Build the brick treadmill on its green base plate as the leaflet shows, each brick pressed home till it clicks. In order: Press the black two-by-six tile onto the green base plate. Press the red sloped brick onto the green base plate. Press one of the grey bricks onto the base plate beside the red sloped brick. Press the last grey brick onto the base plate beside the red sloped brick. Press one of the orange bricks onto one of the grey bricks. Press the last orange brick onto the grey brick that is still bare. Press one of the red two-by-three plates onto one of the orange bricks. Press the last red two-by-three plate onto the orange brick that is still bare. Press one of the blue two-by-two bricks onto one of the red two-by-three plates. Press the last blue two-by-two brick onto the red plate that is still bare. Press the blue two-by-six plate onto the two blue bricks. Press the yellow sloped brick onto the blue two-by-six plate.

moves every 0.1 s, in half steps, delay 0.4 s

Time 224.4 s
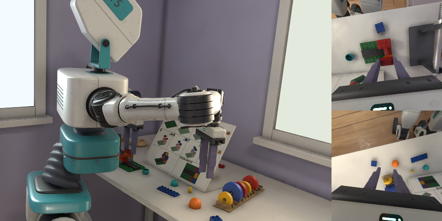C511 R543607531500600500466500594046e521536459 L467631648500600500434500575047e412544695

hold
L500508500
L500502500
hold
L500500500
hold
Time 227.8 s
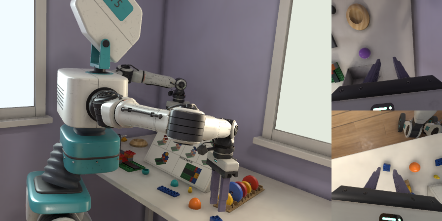C511 R553628514500600500467501594046e515546451 L525617703499600499580501561046e453541684

hold
R501518498
R501536498
R501550498500502500500
R499552497
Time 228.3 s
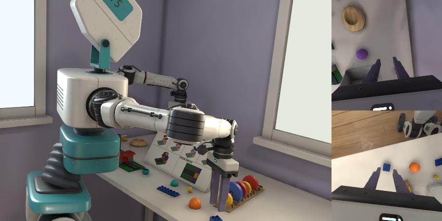C511 R553628514500600500467500594046e515546451 L526618704500600500581500559046e455542683

R499542497
R500528500
R500516500
R500506500
hold
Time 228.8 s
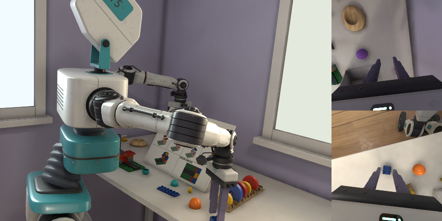C511 R553638514500600499468501595046e517548452 L526618704500600500581500559046e455542683

R500500500500500500460
R500500500500500500460
R500500500500500500460
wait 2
R500500500500500500490
R500500500500500500490
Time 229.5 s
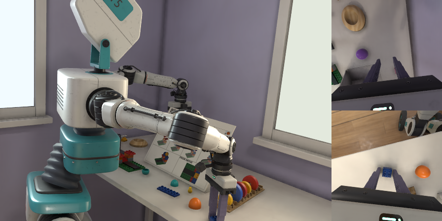C511 R553642514500600500468501595046e517549453 L526618704500600500581500559046e455542683

R500500500500500500490
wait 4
R500476500e494488494
R497448505500498500500e492480493
R485432531500478500500
R471432564499456502500
R462452596499444502500
R455476612499440502500
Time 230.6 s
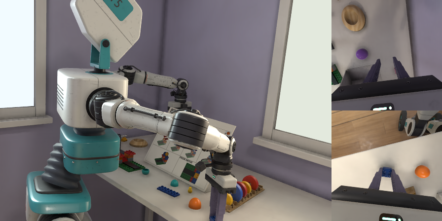C511 R553638514501600500468500595031e516547452 L527618704500600500581500559046e455542683

R451492619500438500500e560480589
R450496621502438501500e555478602
R450498621502438501500
R452498622502438501500
R452498622502436501500
